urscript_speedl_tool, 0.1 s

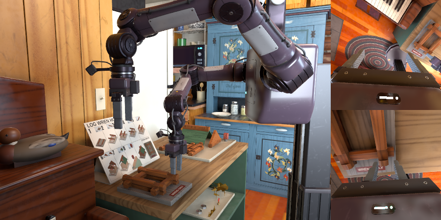R 44 418 1090, 0 100 0, 52 0 86, 40. L -119 138 747, 0 100 0, 9 0 100, 110. Base. Camera 499, 0 14 99, 100 1 0

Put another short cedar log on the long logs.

speedl(in_tool([0.120, 0.152, -0.095, 0.01, 0.00, 0.52]), a=5) # right
rq_move(178) # right
speedl(in_tool([0.000, 0.000, 0.000, 0.00, 0.00, 0.00]), a=5) # left
rq_move(0) # left
set_base([0.000, 0.000, 0.00])
